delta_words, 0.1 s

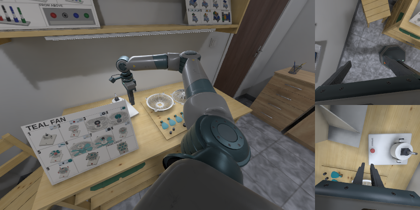R -175 453 569, 1 100 1, -52 0 86, 22. L -568 221 -341, 0 100 0, 56 0 83, 128. Base. Head -56 40. Camera 606, 0 64 77, 100 0 0

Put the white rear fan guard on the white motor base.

R right 83 down 8 away 12 cw 16 L right 1 away 1 tipaway 0 B500500500
